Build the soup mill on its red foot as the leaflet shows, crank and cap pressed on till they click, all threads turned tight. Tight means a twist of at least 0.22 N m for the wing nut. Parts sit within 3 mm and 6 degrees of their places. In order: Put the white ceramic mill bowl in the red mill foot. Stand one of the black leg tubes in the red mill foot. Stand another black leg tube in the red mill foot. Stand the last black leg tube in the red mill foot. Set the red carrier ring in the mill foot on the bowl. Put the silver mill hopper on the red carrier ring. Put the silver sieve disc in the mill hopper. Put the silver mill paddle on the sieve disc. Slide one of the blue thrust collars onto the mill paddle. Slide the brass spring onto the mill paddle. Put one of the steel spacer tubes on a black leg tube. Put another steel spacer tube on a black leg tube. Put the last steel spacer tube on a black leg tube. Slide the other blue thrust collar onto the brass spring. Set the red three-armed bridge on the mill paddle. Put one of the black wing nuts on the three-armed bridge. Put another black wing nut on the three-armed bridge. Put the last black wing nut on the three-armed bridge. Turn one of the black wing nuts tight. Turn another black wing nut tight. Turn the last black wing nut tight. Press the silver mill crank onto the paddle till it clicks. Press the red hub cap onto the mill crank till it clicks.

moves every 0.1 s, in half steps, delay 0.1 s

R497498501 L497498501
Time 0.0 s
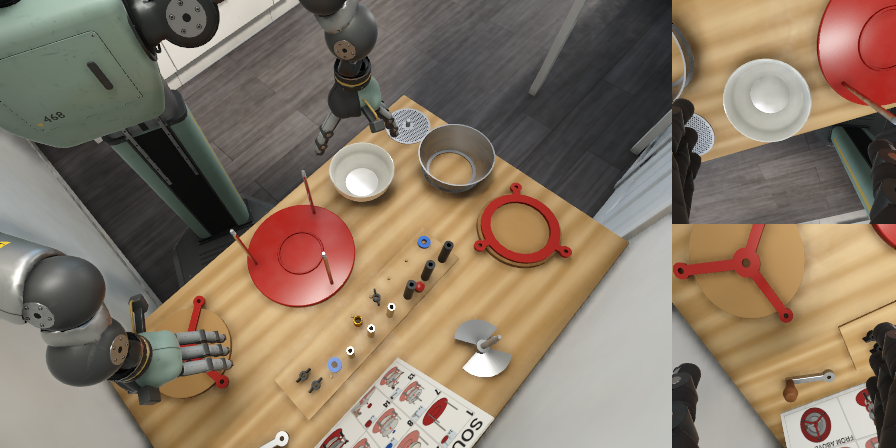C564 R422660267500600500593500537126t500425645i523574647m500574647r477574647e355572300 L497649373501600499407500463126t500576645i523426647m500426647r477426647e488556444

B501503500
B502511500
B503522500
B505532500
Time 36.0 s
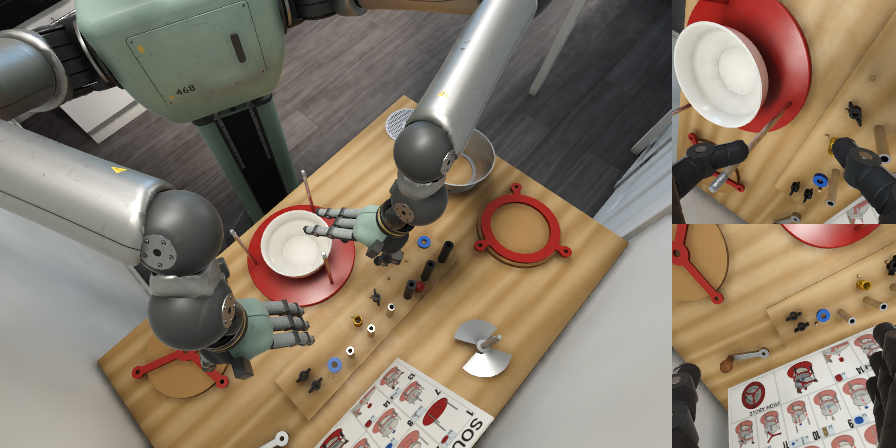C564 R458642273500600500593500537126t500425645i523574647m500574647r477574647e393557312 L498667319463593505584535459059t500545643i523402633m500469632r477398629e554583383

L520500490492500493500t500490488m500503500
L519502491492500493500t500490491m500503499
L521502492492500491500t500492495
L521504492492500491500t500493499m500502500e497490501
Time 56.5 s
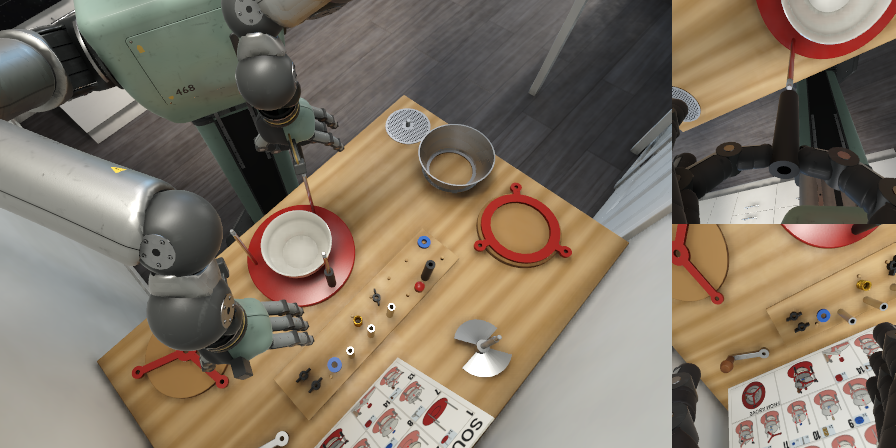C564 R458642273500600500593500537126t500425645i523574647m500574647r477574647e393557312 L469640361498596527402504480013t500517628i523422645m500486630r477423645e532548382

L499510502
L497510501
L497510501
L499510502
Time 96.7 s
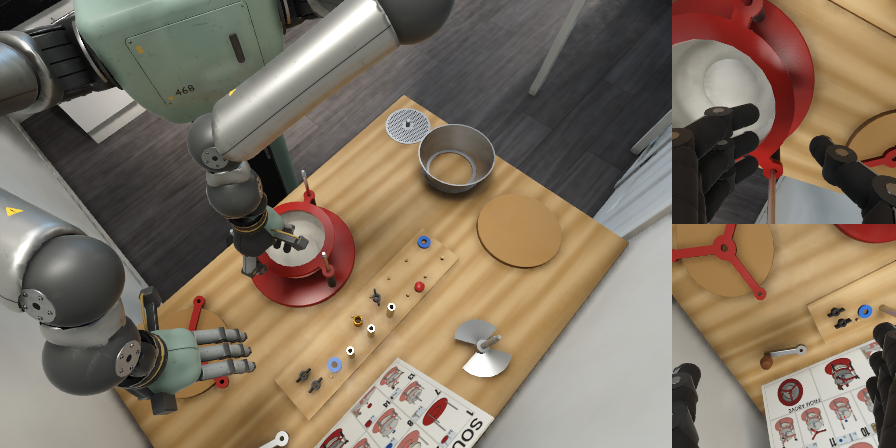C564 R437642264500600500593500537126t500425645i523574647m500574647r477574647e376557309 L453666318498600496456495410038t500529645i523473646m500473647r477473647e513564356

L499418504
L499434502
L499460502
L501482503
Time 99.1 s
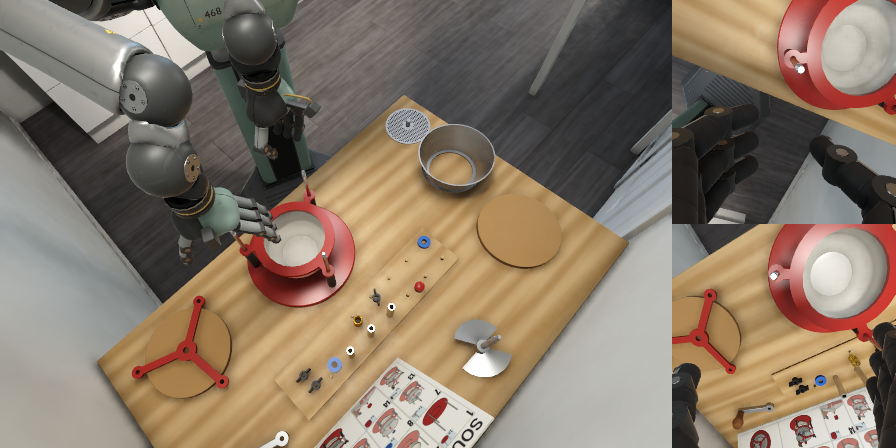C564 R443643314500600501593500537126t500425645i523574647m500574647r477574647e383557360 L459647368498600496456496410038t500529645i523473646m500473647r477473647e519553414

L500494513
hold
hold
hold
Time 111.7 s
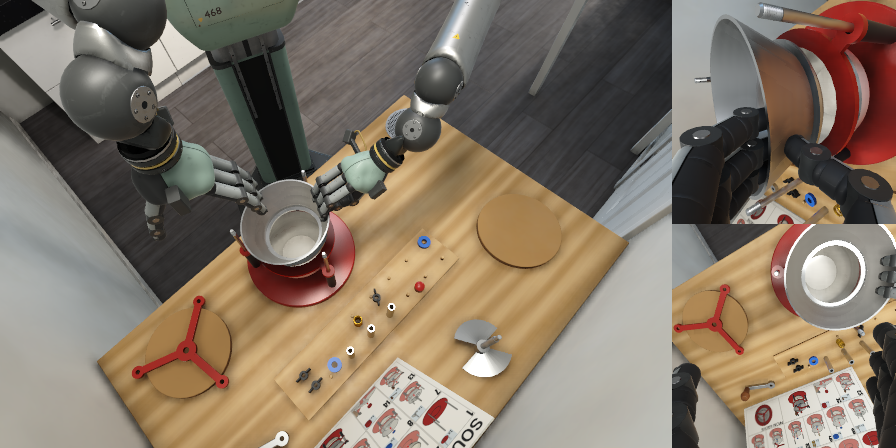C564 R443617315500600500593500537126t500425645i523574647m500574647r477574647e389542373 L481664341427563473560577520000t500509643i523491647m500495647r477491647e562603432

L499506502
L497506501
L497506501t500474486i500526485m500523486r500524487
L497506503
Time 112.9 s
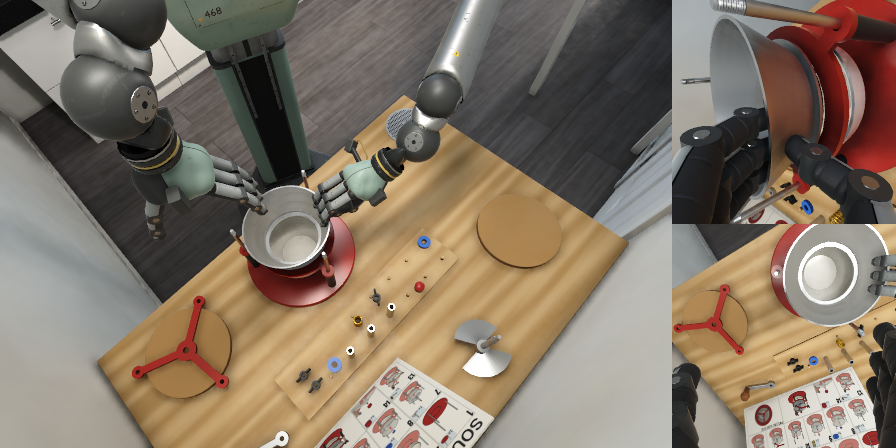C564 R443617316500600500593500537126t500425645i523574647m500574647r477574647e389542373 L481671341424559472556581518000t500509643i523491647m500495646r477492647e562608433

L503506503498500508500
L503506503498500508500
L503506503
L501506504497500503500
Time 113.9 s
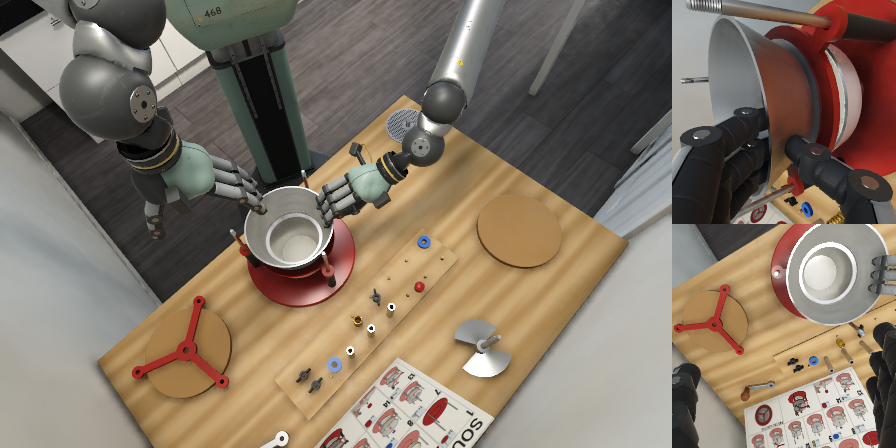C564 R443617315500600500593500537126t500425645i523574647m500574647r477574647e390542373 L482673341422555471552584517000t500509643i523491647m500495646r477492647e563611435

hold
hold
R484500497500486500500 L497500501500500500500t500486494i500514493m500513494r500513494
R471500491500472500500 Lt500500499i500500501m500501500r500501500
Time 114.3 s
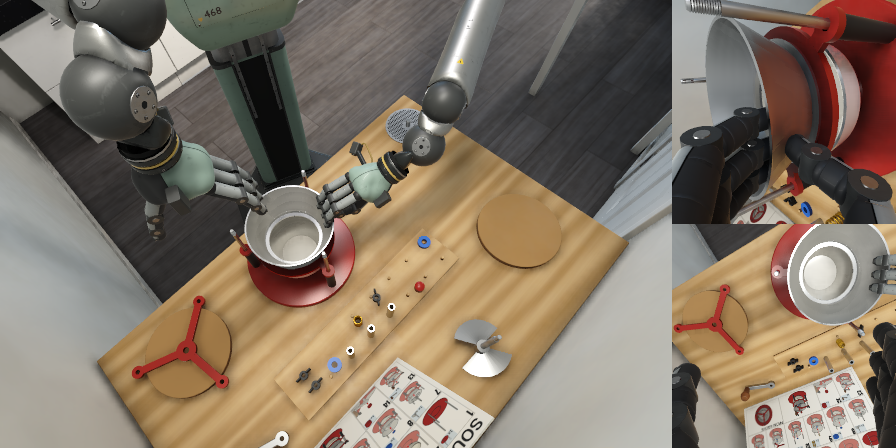C564 R443617315500600500592500538126t500425645i523574647m500574647r477574647e389542373 L483673342422555471552584517000t500509643i523491647m500495646r477492647e563611435

R466498489500466500500 Lt500501500i500499500m500499500r500499500
R464498489498464499500
R464498489498462499500 Lt500501500i500500499m500500499r500500499
R466498489500462500500 Lt500501500i500500499m500500499r500500499
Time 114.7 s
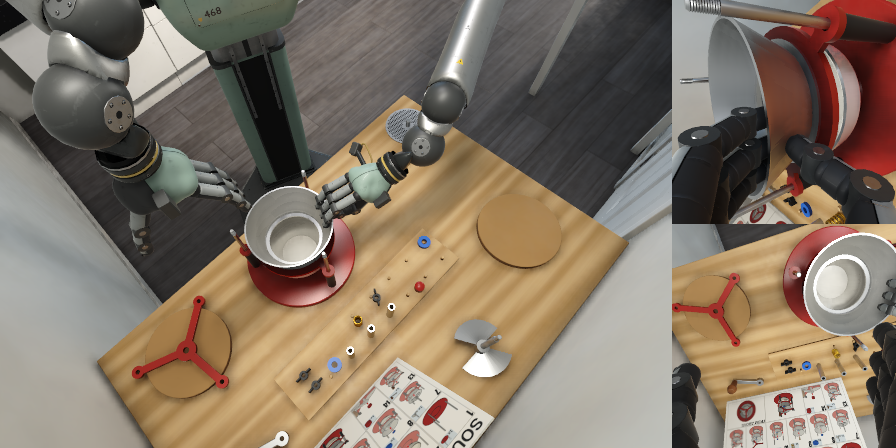C564 R437617313500600500582500558126t500425645i523574647m500574647r477574647e386541374 L483673342422555471553583517001t500510643i523488648m500492647r477489648e563611434

R466498489500464500500e495508496 Lt500506500i500496499m500496499r500496499
R466500489500464500500e492508493 Lt500512501i500491499m500488499r500490499
R464500489500462500500e492506493 Lt500518501i500488499m500484499r500487499
R466498489500464500500e492506493 Lt500514501i500490499m500486500r500489499
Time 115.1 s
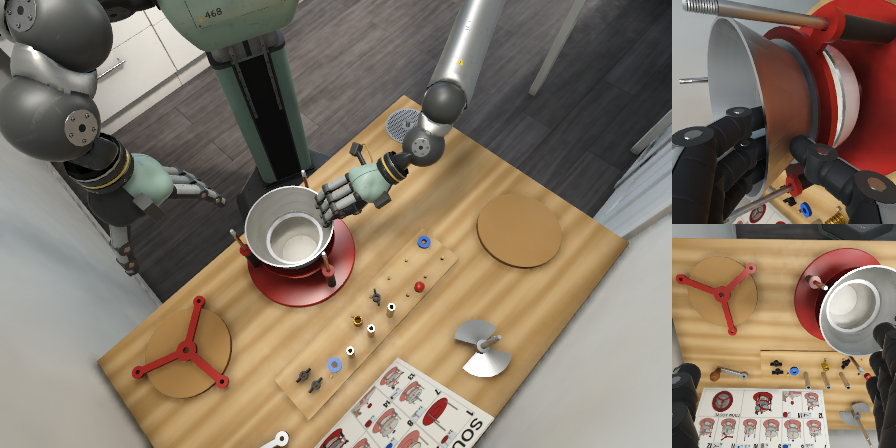C564 R429617309500600501559499581126t500425645i523574647m500574647r477574647e382540374 L483673342422555471552584517014t500518644i523483647m500485646r477483647e563612435

R468500490500466500500e494510492 Lt500507501i500494500m500492501r500494500
R473500492500472500500e497510491
R484498497500484500500e501508492 Lt500499500m500499500
R494498500e504506495 L501494503t500499500
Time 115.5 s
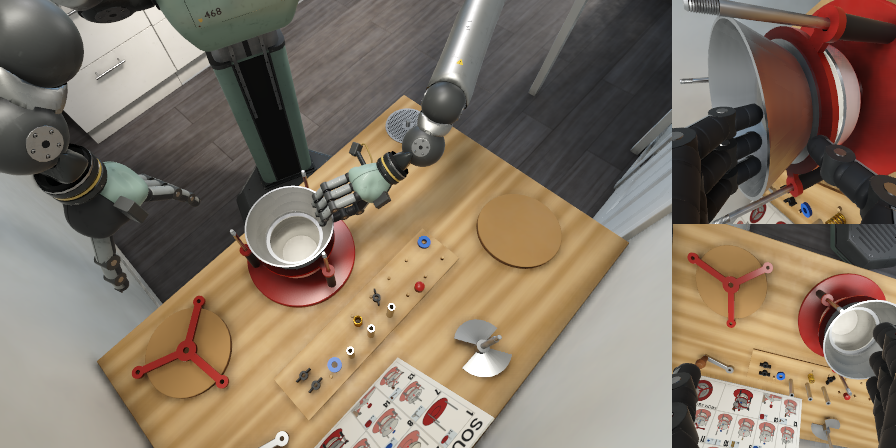C564 R423617307501600501541499591126t500425645i523574647m500574647r477574647e380541373 L482673342422555471552584517035t500528645i523475646m500475647r477475646e563612435

L508476507
L519456512501500498500t500498500i500501500m500502500r500502500
L528460530502504492500m500501500r500501500
L535478549504508487500t500490497i500505499m500505499r500505499
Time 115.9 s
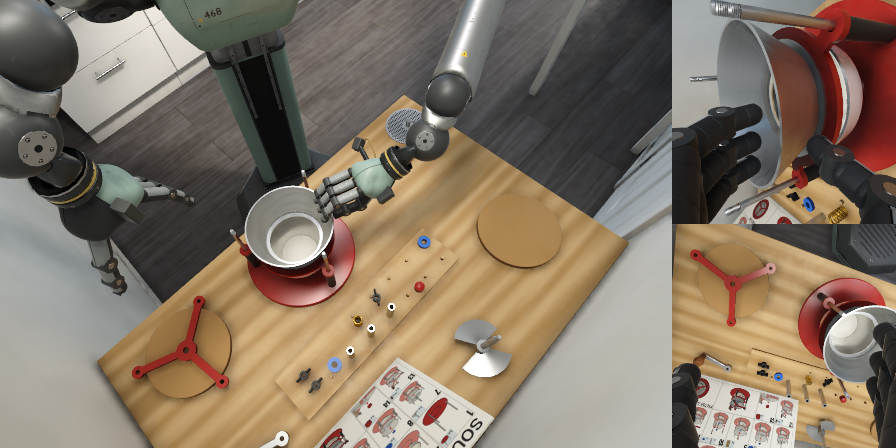C564 R422617307500600501539499592126t500425645i523574647m500574647r477574647e380542372 L486667343422556471553583517033t500526645i523475646m500476646r477476647e565607438

L540504567508510482500t500499500i500501500m500501500r500501500
L544522579510512476500t500498500i500501500m500501500r500501500e510466528
L547530584509514471500t500486495i500508498m500508498r500508498e512464527
L547532584507514471500t500500501i500501500m500500501r500501500e510470528
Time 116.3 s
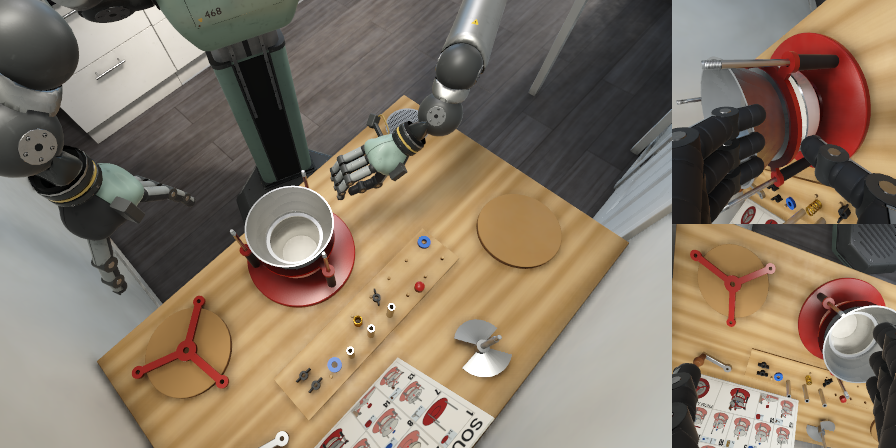C564 R422617307500600501539499592126t500425645i523574647m500574647r477574647e380542372 L494669356429567479565574517027t500523644i523477646m500478646r477478646e568602444

L544532585507514471500t500496500i500502500m500502500r500503500
L544532585507516471500t500507502i500498501m500498501r500497501
L544530585505516470500r500498501
L544532585505514470500t500504501
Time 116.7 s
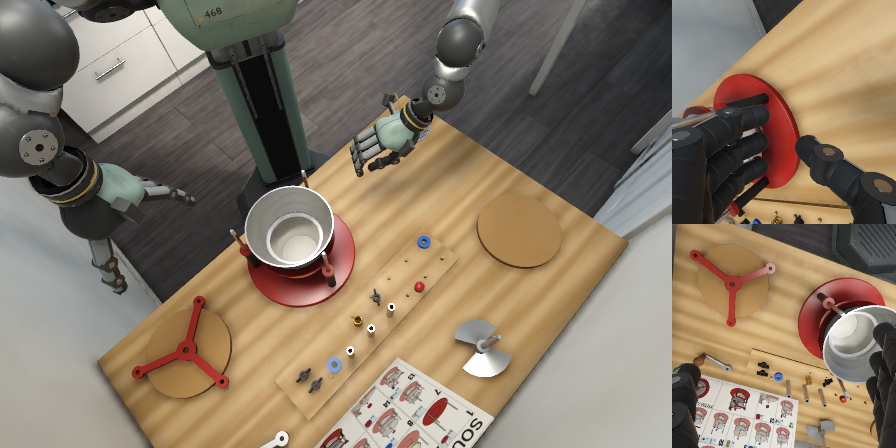C564 R422617307500600501539499592126t500425645i523574647m500574647r477574647e380542372 L506678377446583491583555511022t500519644i523480646m500480646r477480646e571596454

L544532585503514470500
L544532587503514470500
L542532585503514471500e506494533
L544532585501514471500
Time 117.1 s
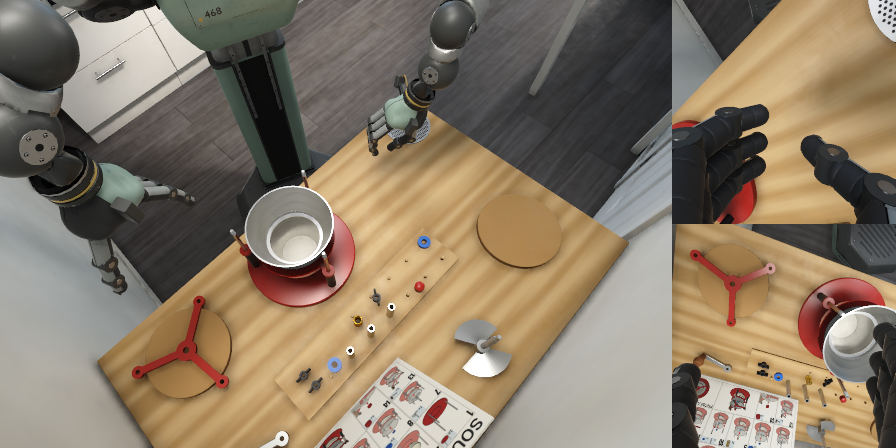C564 R423617307500600501539499592126t500425645i523574647m500574647r477574647e380542372 L515684394462593496592538505025t500522645i523480646m500480646r477479647e573596461

L544532585501514471500
L544532585501514471500
L542532585499514470500
L538530579498514472500
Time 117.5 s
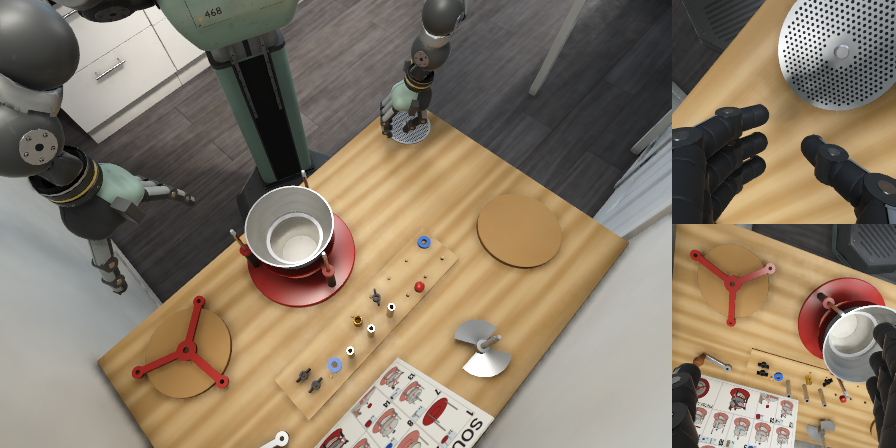C564 R423617307500600501539499592126t500425645i523574647m500574647r477574647e380542372 L527693415486599500599514493025t500522645i523480646m500480646r477479647e574598475

L529522562498510479500
L520514544500506485500
L510508522501504492500
L502502507
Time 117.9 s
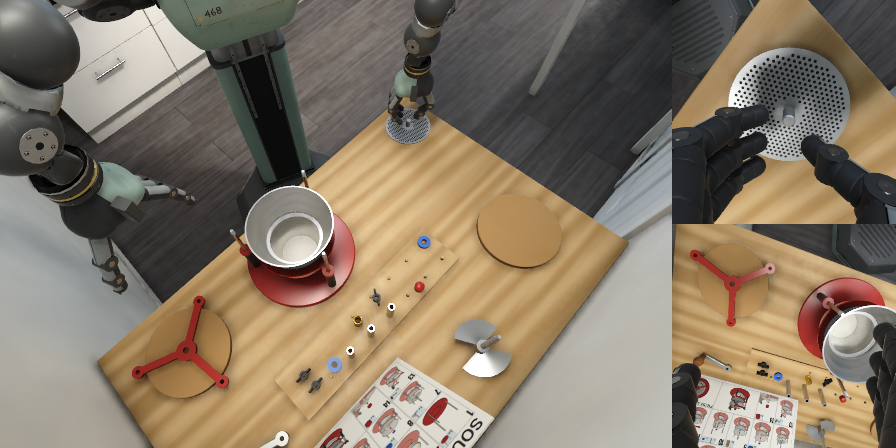C564 R423617307500600501539499592126t500425645i523574647m500574647r477574647e380542372 L533698427500600499599500487025t500522645i523480646m500480646r477479647e574601482

hold
hold
hold
hold
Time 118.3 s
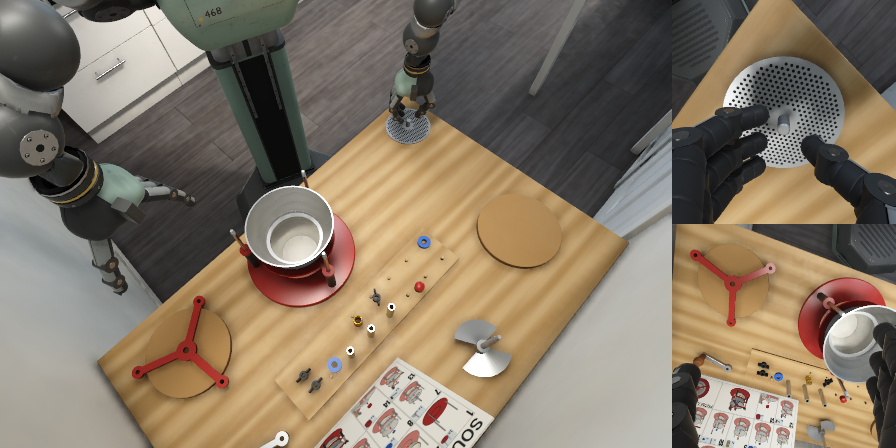C564 R423617307500600501539499592126t500425645i523574647m500574647r477574647e380542372 L533698427500600499599500486025t500522645i523480646m500480646r477479647e574601481

L497510501
L497522501
L497526501
L497526501498500499500
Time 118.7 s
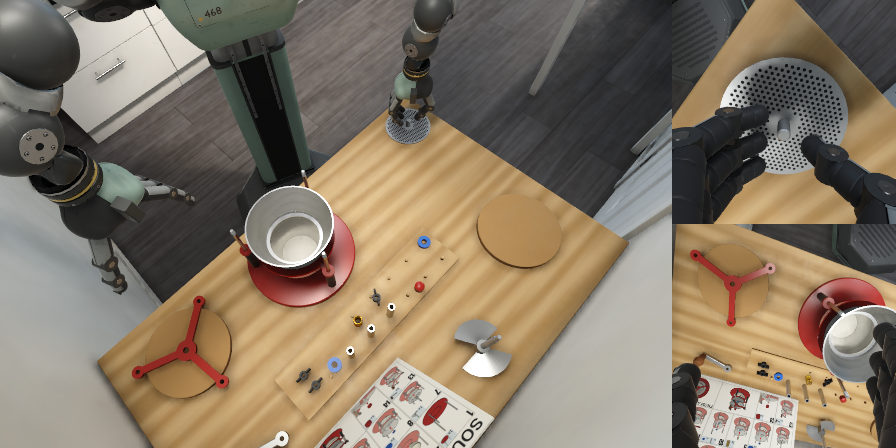C564 R423617307500600501539499592126t500425645i523574647m500574647r477574647e380542372 L533702427500600500599500486025t500522645i523480646m500480646r477479647e575602480

L497526501e499504489
L497524501e500500485
hold
L497502501
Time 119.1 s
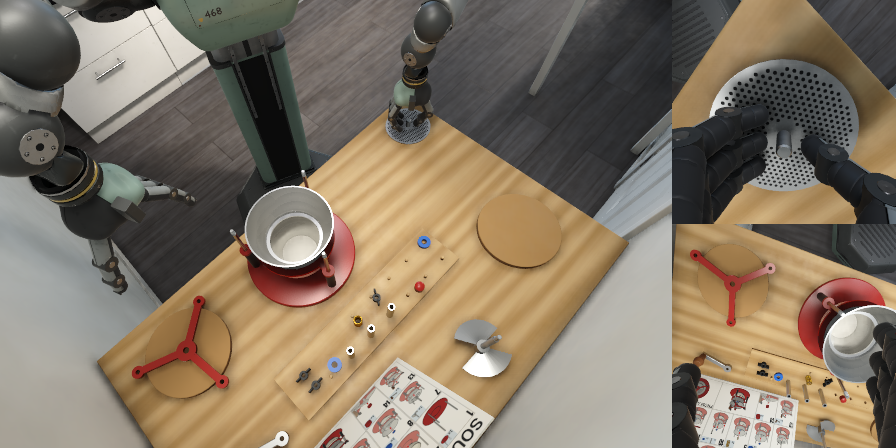C564 R423617307500600501539499592126t500425645i523574647m500574647r477574647e380542372 L533707427501600499599499486025t500522645i523480646m500480646r477479647e575603479

L497500501
Lt500499500i500501500m500501500r500502500
Lt500496500i500504500m500505500r500505500
hold
Lt500496500i500504500m500505500r500505500
Lt500496500i500504500m500505500r500505500
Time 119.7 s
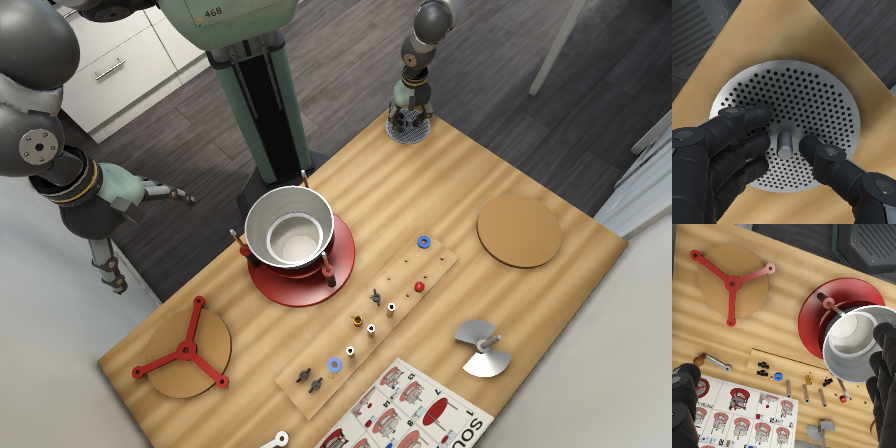C564 R423617307500600501539499592126t500425645i523574647m500574647r477574647e380542372 L533707427501600499599499486018t500520645i523483646m500483646r477483647e575603479

Lt500496500i500504500m500505500r500505500
Lt500496500i500504500m500505500r500505500
Lt500496500i500504500m500505500r500505500
Lt500496500i500504500m500499500r500505500
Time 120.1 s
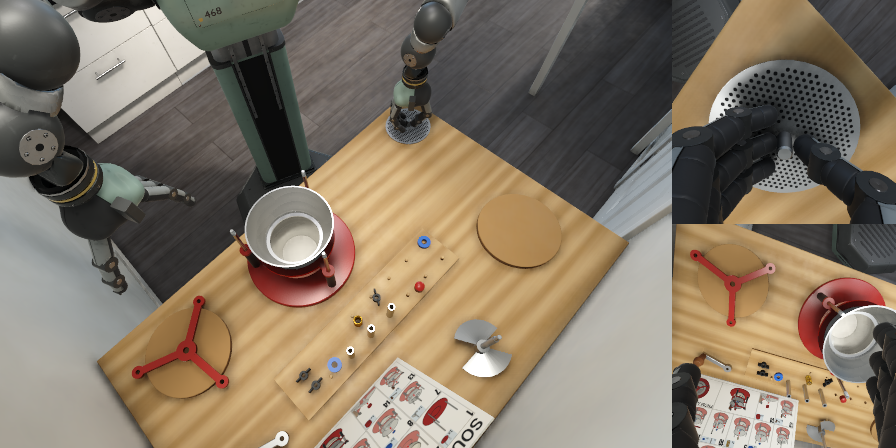C564 R423617307500600501539499592126t500425645i523574647m500574647r477574647e380542372 L533707427501600499599499486010t500516645i523487646m500488647r477488647e575603479

Lt500501500i500504500m500499500r500505500
Lt500501500i500504500r500505500
Li500504500r500504500
Li500504500
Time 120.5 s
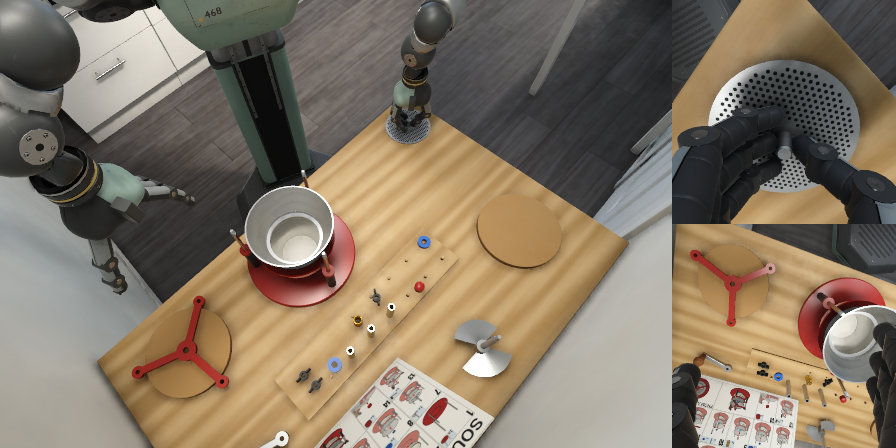C564 R423617307500600501539499592126t500425645i523574647m500574647r477574647e380542372 L533707427501600499599499486010t500515645i523492646m500487647r477494647e575603479

Lt500497499i500500499m500502499r500501499
Lt500493498i500501499m500504499r500502499
Lt500488495i500503498m500506498r500505497
L499496502t500488495i500504498m500507497
L497484501m500508497r500504498
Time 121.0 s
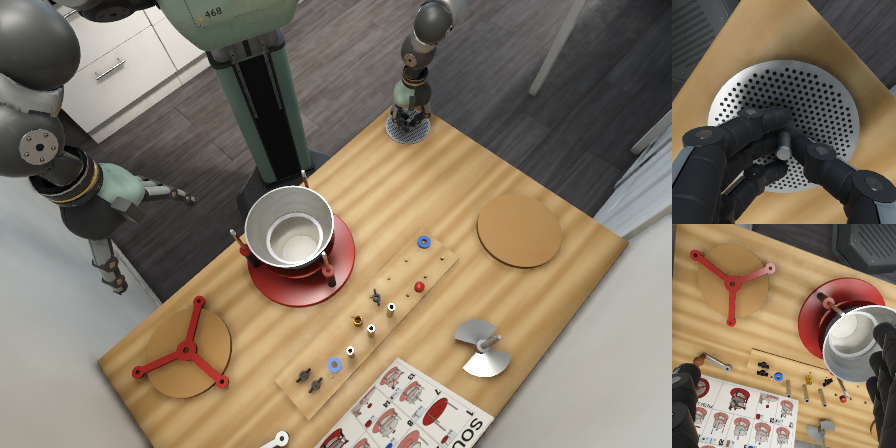C564 R423617307500600501539499592126t500425645i523574647m500574647r477574647e380542372 L534707427501600499599499486008t500513644i523495645m500487647r477498645e575603479

L497470501t500491496i500502499m500509497
L497464501m500511497
L497464501t500493497i500501500m500511496
L497478501m500512496r500501500
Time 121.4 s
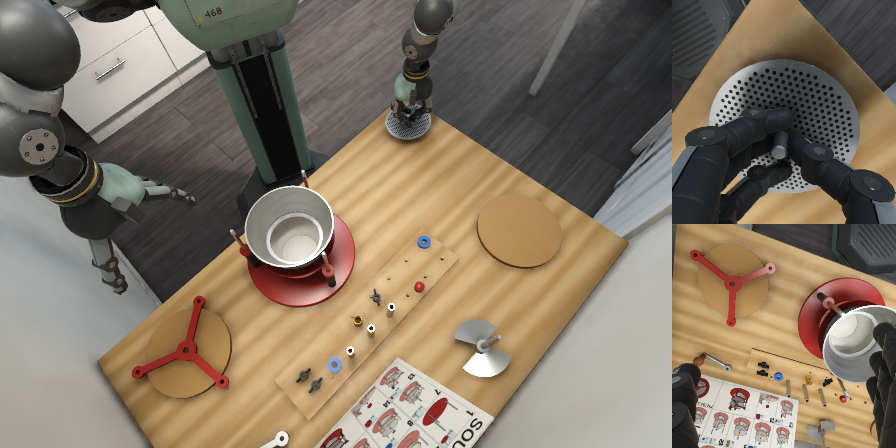C564 R423617307500600501539499592126t500425645i523574647m500574647r477574647e380542372 L533701427501600499599499486007t500511643i523497644m500486647r477501644e575602481

hold
hold
hold
hold
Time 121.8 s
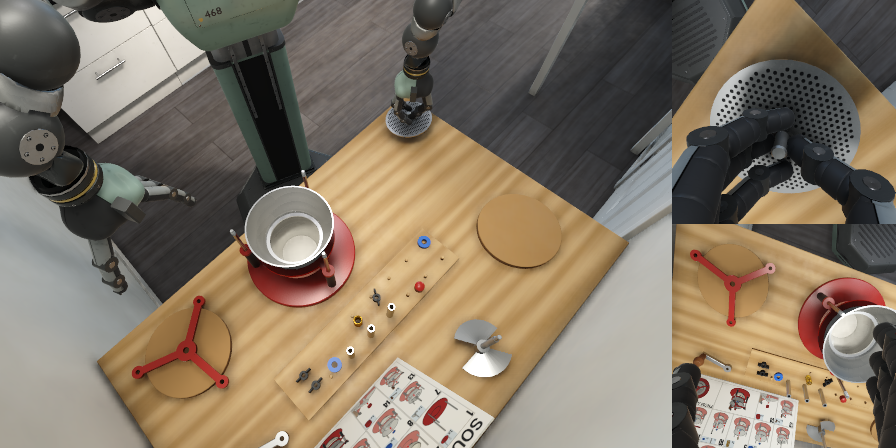C564 R423617307500600501539499592126t500425645i523574647m500574647r477574647e380542372 L534699427501600499599499486007t500511643i523498644m500486647r477502644e574601481

hold
L482482484
L468466463
L457454444501500503500
L447446435
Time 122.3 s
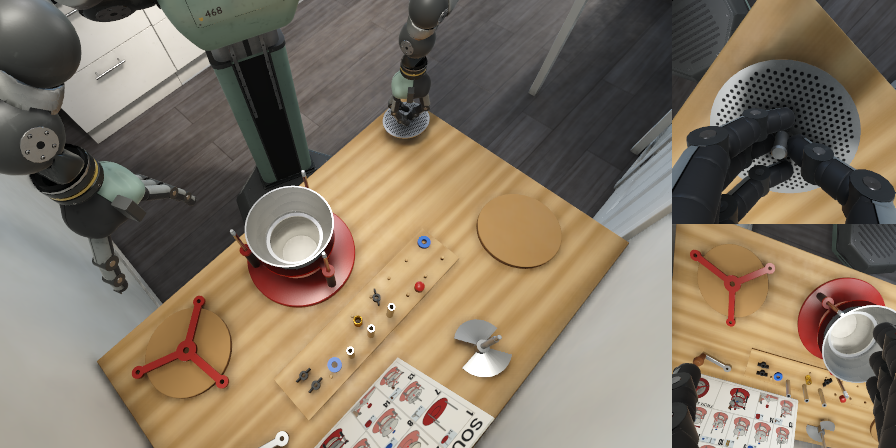C564 R423617307500600501539499592126t500425645i523574647m500574647r477574647e380542372 L530696423500600498599499486007t500511643i523498644m500486647r477502644e574599475

L444442432e480452404
L444442432499500502500i500501500m500513495e472448409
L444440432e464436415
L444442432501500503500e458436420
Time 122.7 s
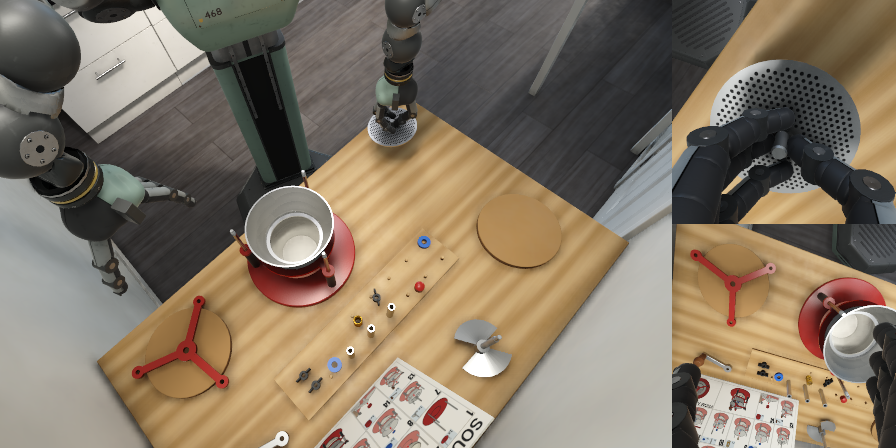C564 R423617306500600501539499592126t500425645i523574647m500574647r477574647e380542372 L517683406498600499599502486007t500511643i523498644m500486647r477502644e568585450

L445442430501500503500e456448427
L444444432e459458437
L444442432499500504500e449450442
L446442433e444446446
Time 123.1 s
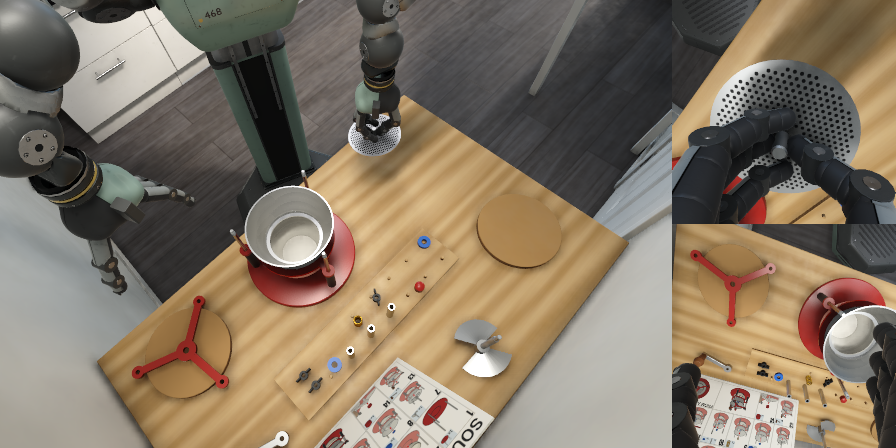C564 R422617307500600501539499592126t500425645i523574647m500574647r477574647e380542373 L507672392497600500599503486007t500511643i523499644m500486647r477502644e561577439

L446442433499500502500e443454448
L444442432499500502500e443466448
L443444429499500504500e440472450
L443450429e438478451
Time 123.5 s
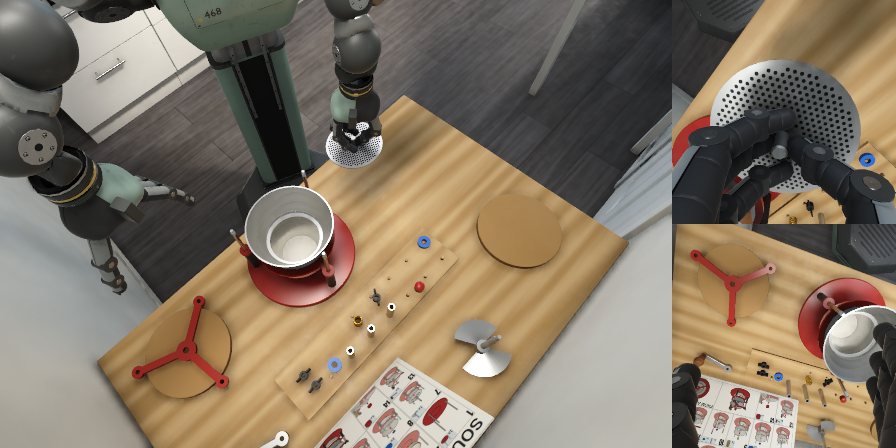C564 R422617307500600501539499592126t500425645i523574647m500574647r477574647e380542372 L493658375495600500599505486007t500511643i523499644m500486647r477502644e545565425

L442460425501500503500e429484446
L439470422501500503500e424492442
R499498504 L437482419499500504500e420500441
L435494421t500494498m500514494
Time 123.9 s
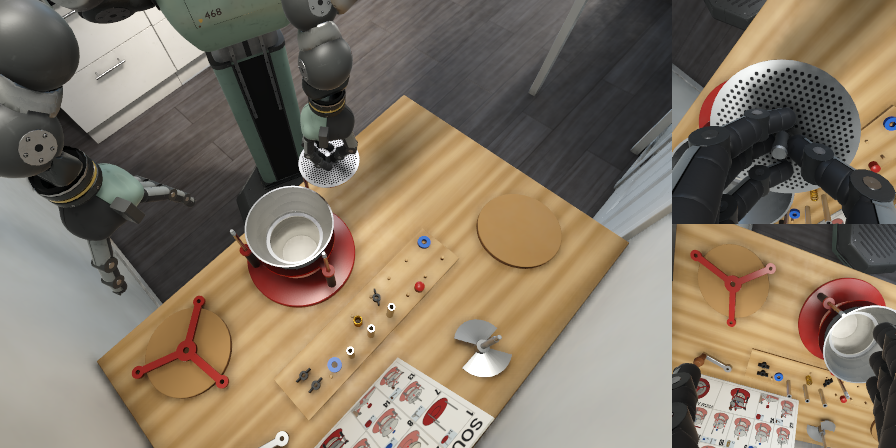C564 R422617307500600501539499592126t500425645i523574647m500574647r477574647e380542373 L482651360493600501599507486007t500511643i523499644m500486647r477502644e533562416

L437506421499500502500
L439514422499500502500
L448524433499500504500
L459536449
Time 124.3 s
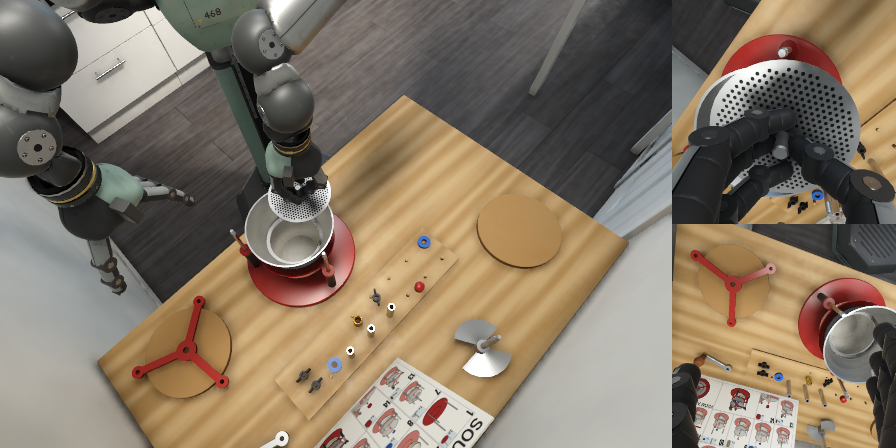C564 R422617306501600501539499592126t500425645i523574647m500574647r477574647e380542373 L466652340491600502599509486007t500511644i523499644m500487647r477502644e510567401

L479548472
L494558492
L504564501
L503562505
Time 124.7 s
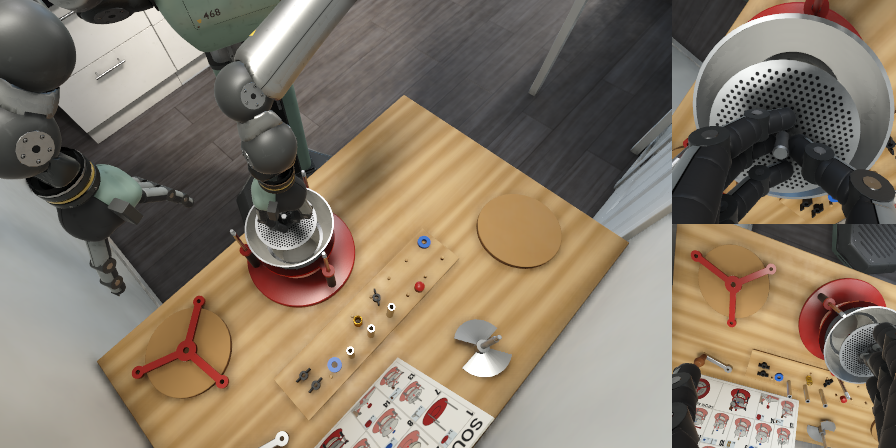C564 R422617307501600501539499592126t500425645i523574647m500574647r477574647e380542373 L462664334490599502599510486007t500512644i523499644m500487647r477502644e506575397

L501556504
L499548504
L499526502
hold
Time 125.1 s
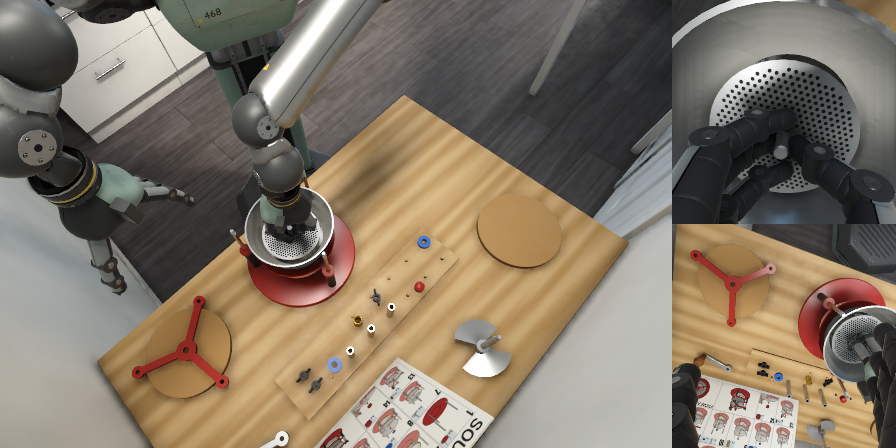C564 R422617306501600501539499592126t500425645i523574647m500574647r477574647e379542373 L462676334490599501599510486007t500512644i523499644m500487647r477502644e507582395

hold
L503496505
L503498505
L503502505499500497500
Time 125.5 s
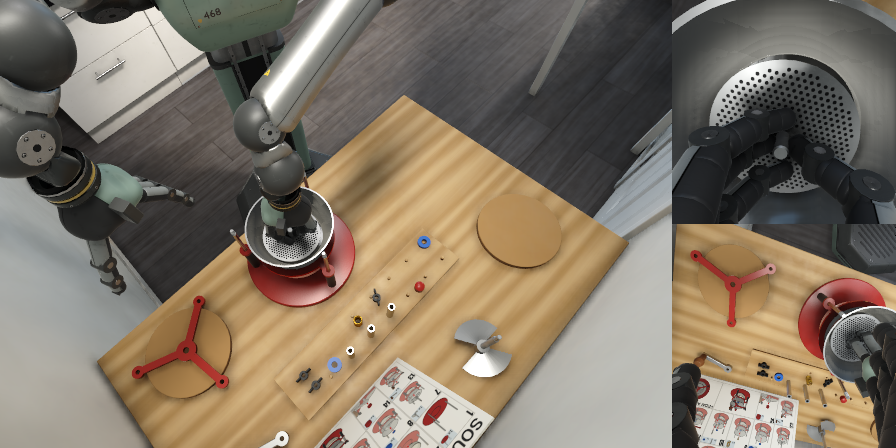C564 R422617307501600501539499592126t500425645i523574647m500574647r477574647e379542373 L462676334490599501599510486007t500512644i523499644m500487647r477502644e507582395

L503506505
L503508505497500495500
L503510505
L501510504
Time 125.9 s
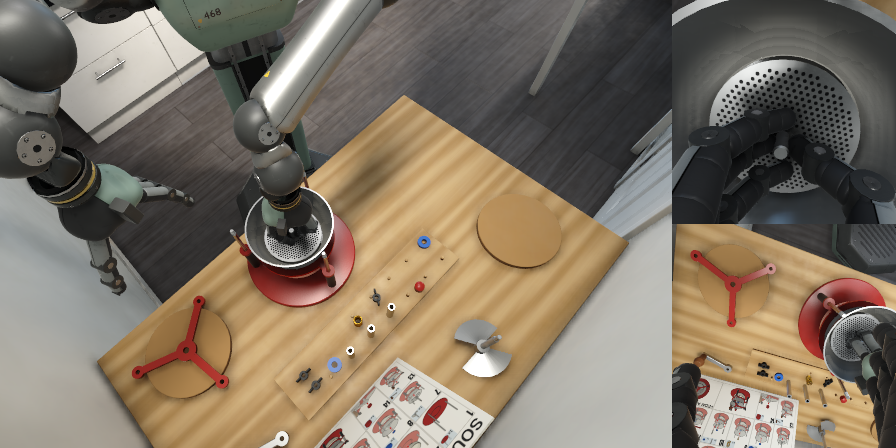C564 R422617306501600501539499592126t500425645i523574647m500574647r477574647e380542373 L462678334492600500599508486007t500512644i523499644m500487647r477502644e507582395

L501510504
L501508504
L501508503
L501508503
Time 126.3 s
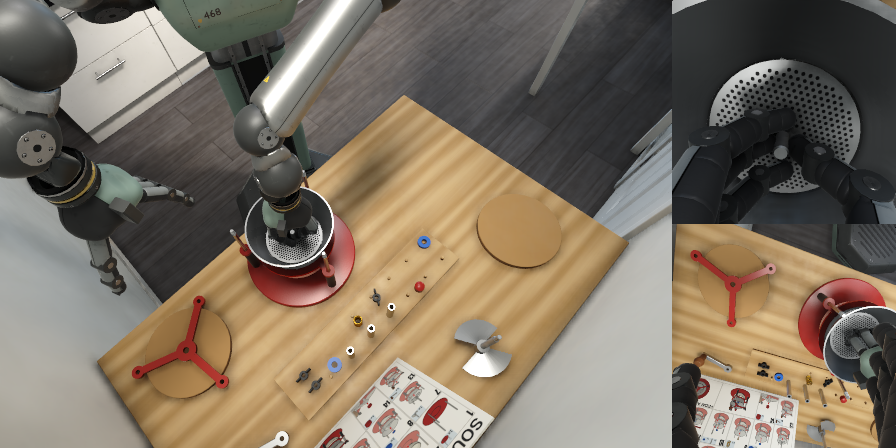C564 R422617307501600501539499592126t500425645i523574647m500574647r477574647e380542373 L462680335493600500599507486007t500512644i523499644m500487647r477502644e506584394

L499508504
L501506504
L501498504
hold
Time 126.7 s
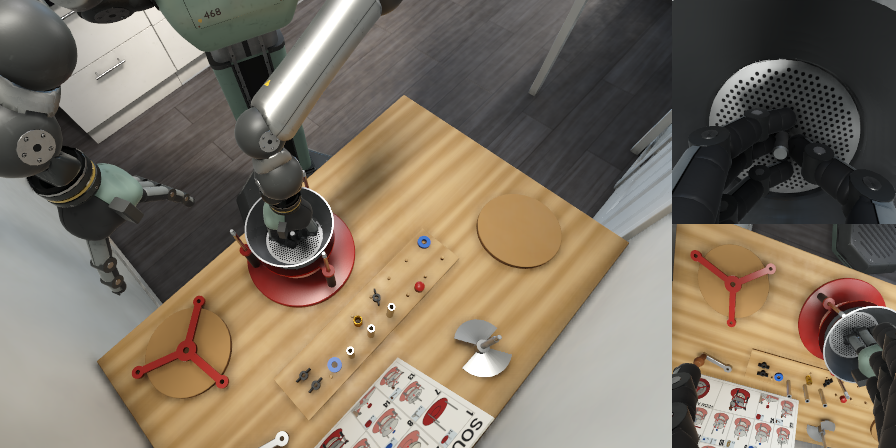C564 R422617307501600501539499592126t500425645i523574647m500574647r477574647e380542373 L462682334493600500599507486007t500511644i523499644m500487647r477502644e506585394

L501498503
hold
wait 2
Lt500495499m500510496
Lt500499500m500503499
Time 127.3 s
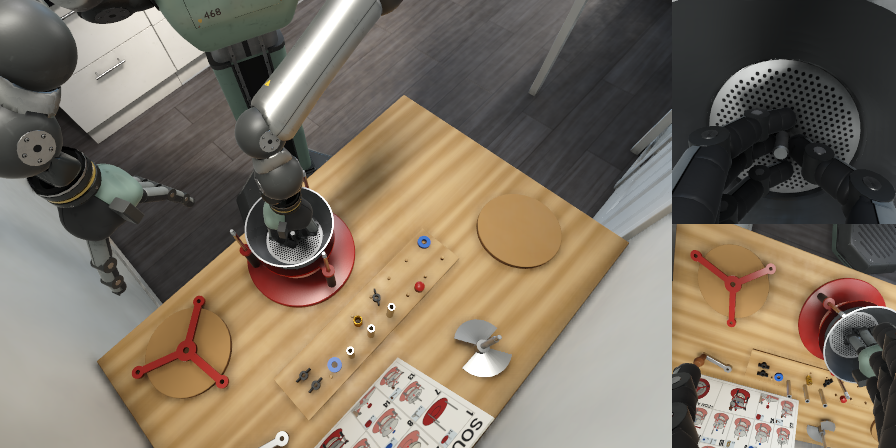C564 R422617307501600501539499592126t500425645i523574647m500574647r477574647e380542373 L462682335493600500599507486007t500512644i523499644m500486647r477502644e506584394

Lt500501500m500499500
Li500499500r500499500
Lt500501500i500498500m500499500r500498500
Lt500501500
Lt500504499i500496500m500497499r500496500
Lt500509500i500489501m500494499r500489501
Lt500513500i500484502m500492499r500482502
Lt500510501i500486502m500495500r500483502
